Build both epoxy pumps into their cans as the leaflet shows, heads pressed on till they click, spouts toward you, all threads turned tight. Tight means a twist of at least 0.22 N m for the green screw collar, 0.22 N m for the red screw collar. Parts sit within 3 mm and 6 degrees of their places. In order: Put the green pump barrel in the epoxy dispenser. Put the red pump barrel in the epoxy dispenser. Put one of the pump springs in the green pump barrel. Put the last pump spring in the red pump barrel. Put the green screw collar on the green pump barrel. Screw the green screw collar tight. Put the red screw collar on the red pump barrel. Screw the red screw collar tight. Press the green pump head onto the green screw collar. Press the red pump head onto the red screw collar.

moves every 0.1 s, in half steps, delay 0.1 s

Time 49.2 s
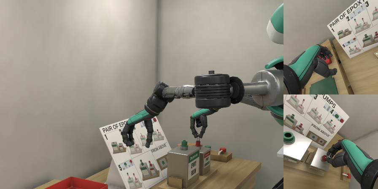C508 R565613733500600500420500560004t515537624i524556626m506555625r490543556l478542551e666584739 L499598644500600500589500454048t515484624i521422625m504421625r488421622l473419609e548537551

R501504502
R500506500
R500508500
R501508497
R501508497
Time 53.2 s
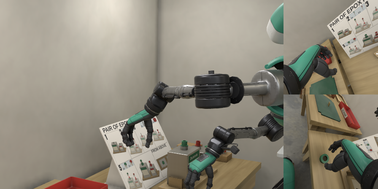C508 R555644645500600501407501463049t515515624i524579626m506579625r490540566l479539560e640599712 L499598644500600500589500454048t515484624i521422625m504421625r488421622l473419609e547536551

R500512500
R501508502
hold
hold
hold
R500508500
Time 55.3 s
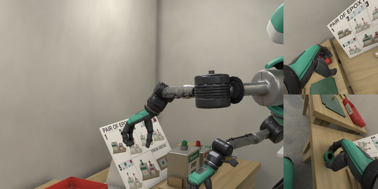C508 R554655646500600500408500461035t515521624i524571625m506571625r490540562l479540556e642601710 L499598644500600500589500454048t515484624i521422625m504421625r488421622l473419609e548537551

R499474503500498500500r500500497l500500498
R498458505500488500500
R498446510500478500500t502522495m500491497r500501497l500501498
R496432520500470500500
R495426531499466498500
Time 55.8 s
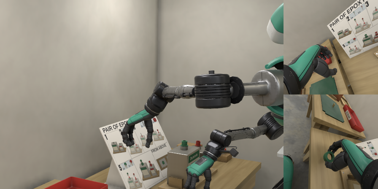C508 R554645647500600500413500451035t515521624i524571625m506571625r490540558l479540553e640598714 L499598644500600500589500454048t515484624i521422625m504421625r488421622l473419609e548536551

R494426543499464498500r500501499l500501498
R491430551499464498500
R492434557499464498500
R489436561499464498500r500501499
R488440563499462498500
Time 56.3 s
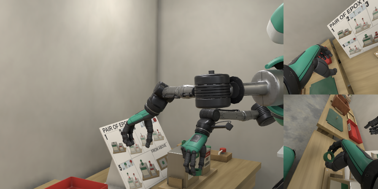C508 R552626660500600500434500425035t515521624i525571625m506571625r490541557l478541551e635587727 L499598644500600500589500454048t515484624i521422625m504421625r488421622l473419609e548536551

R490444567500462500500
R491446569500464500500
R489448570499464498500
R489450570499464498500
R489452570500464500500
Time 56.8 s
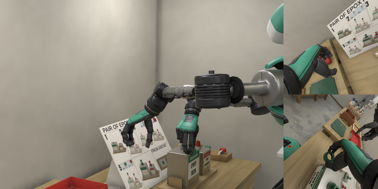C508 R549611678500600500463500407035t515521624i525571625m506571625r490542556l478541551e631577733 L499598644500600500589500454048t515484624i521422625m504421625r488421622l473419609e548537551

R490454571500464500500
R490456571502464499500
R492464562502470499500
R493472550499476498500
R495480536499482498500
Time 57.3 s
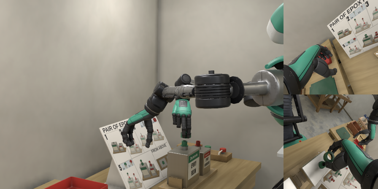C508 R546600695500600500493500400035t515521624i525571625m506571625r490542556l478541551e625568734 L499598644500600500589500454048t515484624i521422625m504421625r488421622l473419609e548536551

R496486524502488499500
R497494512502494499500
R499496507502496499500
R500498504
hold
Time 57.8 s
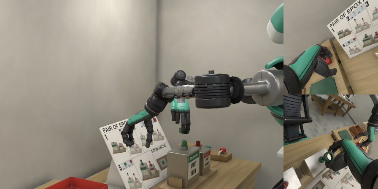C508 R545598700501600500502500400035t515521624i525571625m506571625r490542556l478541551e621564733 L499598644500600500589500454048t515484624i521422625m504421625r488421622l473419609e548537551

R501500502
hold
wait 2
R502510499
R502524499
R503542501
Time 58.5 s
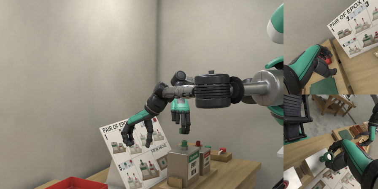C508 R545599701501600500502500400035t515521624i525571625m506571625r490542556l478541551e622564733 L499598644500600500589500454048t515484624i521422625m504421625r488421622l473419609e548536551

R503554501e508516498
R502550499e508514498
R502538499e505512497
R502526499
R502518499501506502500
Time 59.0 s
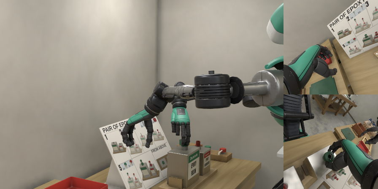C508 R545611701501600500502500400035t515521624i525571625m506571625r490542556l478541551e623568732 L499598644500600500589500454048t515484624i521422625m504421625r488421622l473419609e548537551

R500510500501542502500
R501504502500584500500
R503504501500604500500
R503504501501608502500
R503504501501608502500
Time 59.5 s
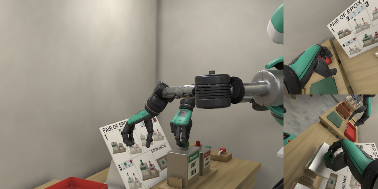C508 R545612701501600500445501416035t513521624i525571625m506571625r490542556l478541551e635573738 L499598644500600500589500454048t515484624i521422625m504421625r488421622l473419609e548537551

R502504499500608500500
R502502499500606500500
R502502499501606502500
R502502499503608501500t505522495i497487497r499501499
R502502499502610499500e463528465
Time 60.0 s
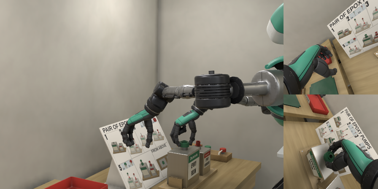C508 R545613701500600500400500498035t513521624i525571625m506571625r490542556l478541551e645577740 L499598644500600500589500454048t515484624i521422625m504421625r488421622l473419609e547537551

R500500500500610500500
R500500500503608501500t503516496i499490498m500493498
R500500500503608501500t500506499i500497499m500498499
R501500497502602499500t499500500i500501500m500501500
R501500497502566499500t499499500i500502500m500502500
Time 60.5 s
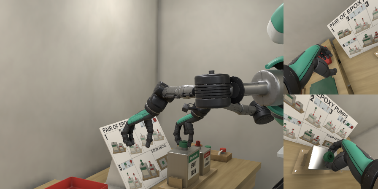C508 R545613701500600499443501582036t514520624i524572625m506572625r490543556l478541551e633585727 L499598644500600500589500454048t515484624i521422625m504421625r488421622l473419609e547537551

Rt500499500i500502500m500502500
Rt501498500i500502500m500502500
Rt501497500i500503500m500503500
R500498500500494500500i500502500m500502500e503492510
R500498500500456500500i500502500r500499502l500499501e527488538
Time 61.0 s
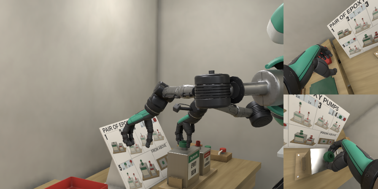C508 R546613701500600500459500591043t514517624i524576626m506576625r490543556l478541551e627586720 L499598644500600500589500454048t515484624i521422625m504421625r488421622l473419609e547537551

R500500500500414500500t501500500r500498506l501498505
R503500501499394498500r500499504l500499504
R503498501497390499500r500499507l501499503
R501498502498388501500l500500502e562464559
R500498500498388501500r500499505
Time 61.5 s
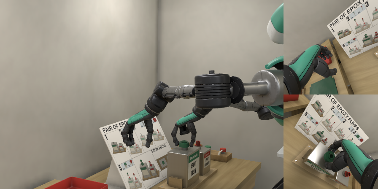C508 R546613701502600500406501533045t515517624i524577626m506576625r490541562l478540555e639582734 L499598644500600500589500454048t515484624i521422625m504421625r488421622l473419609e548537551

R500498500498392501500r500500502l500500502
R500498500496394502500r500500501
R501498502496394500500r500500501l501500502
R499498503496394500500
R498498501498392501500
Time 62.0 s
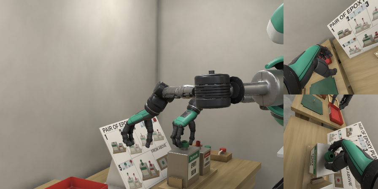C508 R546613701501600501420502440045t515517624i524577626m506576625r490540566l478539558e644573742 L499598644500600500589500454048t515484624i521422625m504421625r488421622l473419609e548537551

R498498501498392501500l500500501
R498498501497390499500
R499498498497390499500
R499498498500390500500
R500498500500390500500e406452434
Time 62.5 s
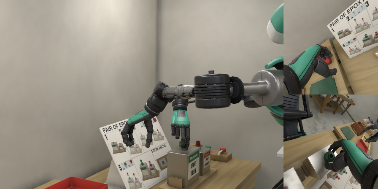C508 R545613701500600499508499400045t515517624i524577626m506576625r490540566l478539559e624569733 L499598644500600500589500454048t515484624i521422625m504421625r488421622l473419609e547537551

R502498499499388498500e411438430
R500498500502388499500t500502500i500498500m500499500e420436425
R499498503502390499500t500505500i500495500m500496500
R499496503502394499500i500494500e455456433
R501496502t500505500i500494500m500496500
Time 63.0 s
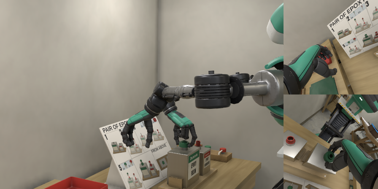C508 R545613700500600498589499454040t515519624i524574626m506574625r490540566l478539559e603555714 L499598644500600500589500454048t515484624i521422625m504421625r488421622l473419609e547537551

R500496504502500499500t500499500i500499500m500496501
R500500504502552499500t500505499i499496499m500498499r500500499
R501502502503586501500t501514497i499492498m500494498r500500497l501500498e533508560
R500502500503602501500t502522495i498489497m500490496
R500500500501608502500r500500497l501501497
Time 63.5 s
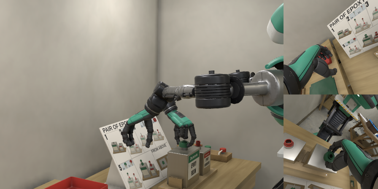C508 R545613701500600501573500432036t514521624i524572625m506573625r490540565l479540558e604553716 L499598644500600500589500454048t515484624i521422625m504421625r488421622l473419609e548537551

R500500500499608503500t502521495i498488497m500489497r500500497
R500500500499608503500l501500498e589516584
R498500501501608502500r500500497l500500498
R498500501501608502500l500500498
R498500501499606503500e586496554
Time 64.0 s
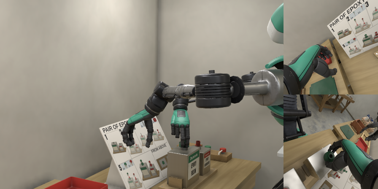C508 R545613701501600501485501401035t515522624i524571625m506572625r490540561l479540555e624557738 L499598644500600500589500454048t515484624i521422625m504421625r488421622l473419609e548536551

R499500503499604503500r500501497l500501498
R499498503499598503500
R498498501501592502500
R500498500501588502500m500490497r500501498l500501498e530512508
R500498500501590502500e521552492
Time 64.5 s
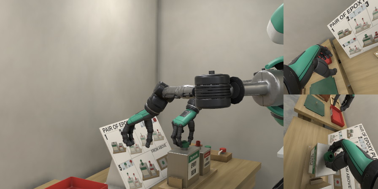C508 R545613701501600500413501450035t515522624i524571625m506572625r490541558l478541552e640554748 L499598643500600500589500454048t515484624i521422625m504421625r488421622l473419609e548537551

R498498501501596502500e505558482
R498498501501602502500r500502499
R498498501503606501500
R498496501503606501500
R498496501503606501500t501516496i499491498m500493498e433526452
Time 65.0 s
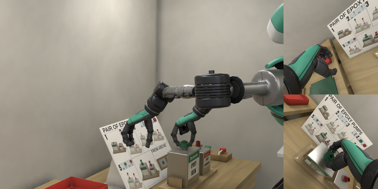C508 R545613701501600500408501538035t515522624i524571625m506572625r490543556l478542551e639566743 L499598643500600500589500454048t515484624i521422625m504421625r488421622l473419609e548536551

R499496503503606501500t500506499i500497499m500498499
R499496503503592501500t500499500i500501500m500501500r500499500
R500496500502518499500i500502500m500502500
R500498500499438498500t501499500i499503500m500502500e537480540
R503500501499398498500t501499500i500503500m500502500
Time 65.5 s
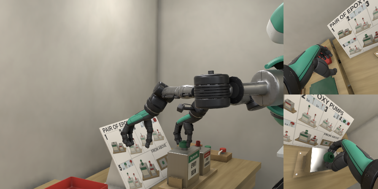C508 R545613700500600500441500580039t515519624i525572625m506574625r490542556l478542551e626572732 L499598643501600500589500454048t515484624i521422625m504421625r488421622l473419609e547536551

R505500502497390499500t500498500i500503500m500502500
R503500501497388499500e567466548
R502500499498388501500r500499502l500499501
R501500497498394501500r500499504l501497503e531460527
R501500497496400502500i499501500r500497505l500499504e506444522
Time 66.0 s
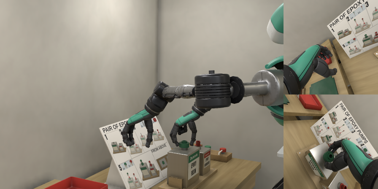C508 R546613701501600501400501494044t516517625i524576625m506576625r490542557l478541551e642564746 L499598644500600500589500454048t515484624i521422625m504421625r488421622l473419609e548536551

R499498503496404502500m500501500r500499506l500499503e490452511
R498496505496410502500l501499506
R498498501497408499500r500501503
R499500498497400499500r500500502
R499500498497394499500r500500502
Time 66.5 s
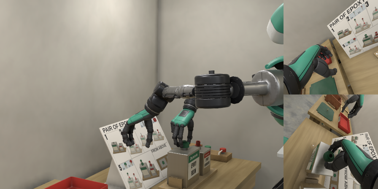C508 R545613701501600501440501420045t516517625i523576625m506577625r490541564l479539559e638557747 L499598644500600500589500454048t515484624i521422625m504421625r488421622l473419609e548537551

R500500500498390501500
R500498500500390500500e406490439
R500498500500390500500r500500501
R500498500499390498500
R500500500501388497500
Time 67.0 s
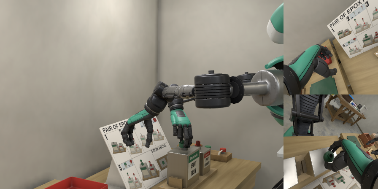C508 R545613701500600499535499406045t515517625i523577625m506577625r490540566l479539559e617557732 L499598644500600500589500454048t515484624i521422625m504421625r488421622l473419609e547536551

R498498501502388499500t500504500i500497500m500496500
R499498503503390501500t500505500i500496500m500495500e442474417
R499496503503404501500t499505500i500496500
R500496504504444498500t499501500i500496500m500495500
R502498504504480498500t500505499i500498500m500497499
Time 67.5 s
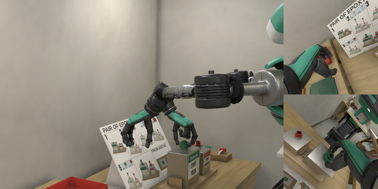C508 R545612700500600499596499472038t516520625i524574625m506573625r491540566l479539559e601552710 L499598643500600500589500454048t515484624i521422625m504421625r488421622l473419609e547536551

Rt500513497i500496499m500494498r500500497l500500498
R499500503t501516496i499495499m500494497
Rt501516497m500493498l501500497
Rt501515497i499494499m500492498r500500497l501501497
R501500502501504502500t501513497i500495499m500492498
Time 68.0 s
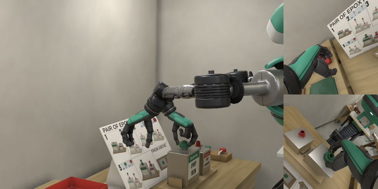C508 R545613701501600500597499476036t516522624i523572625m506573625r491540563l479539557e600551708 L499598644500600500589500454048t515484624i521422625m504421625r488421622l473419609e548536551

R501502502501520502500r499500497l500500498
R500502500500542500500r499500497l500500498
R500504500500572500500t502516496i499494499m500491497l500500498e523504542
R501504502501594502500t502518496i499493499m500490497r500501497l500501498
R501504502501604502500t501520495i499492498l500501498
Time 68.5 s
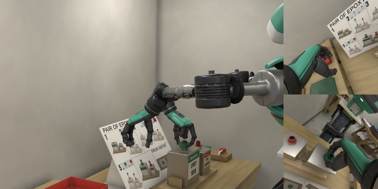C508 R545613701501600500580500440035t516522624i524572625m506573625r490540559l479540553e602552713 L499598643500600500589500454048t515484624i521422625m504421625r488421622l473419609e547536551

R500502500499606503500t501519495
R500504500499608503500m500489497r500501499l500501499e587520589
R500504500501608502500
R500502500500608500500
R500502500499606503500r500501499e589500559
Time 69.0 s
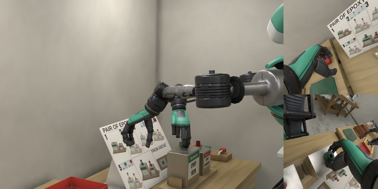C508 R545613701501600501496501400035t516522624i524572624m506573625r490542557l478541551e621557736 L499598644500600500589500454048t515484624i521422625m504421625r488421622l473419609e548536551

R500502500501604502500
R500502500501600502500
R498502501501594502500
R500502500501588502500
R499502498501588502500e525526501
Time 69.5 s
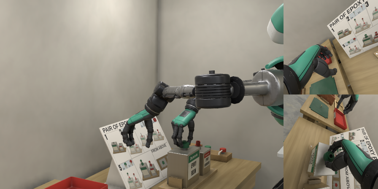C508 R545613701501600500418501442035t516522624i524572624m506572625r490542556l478541551e640554748 L499598643500600500589500454048t515484624i521422625m504421625r488421622l473419609e548537551

R497502499500592500500e514562487
R498500501500598500500
R498500501502604499500
R498500501502608499500
R498500501503608501500
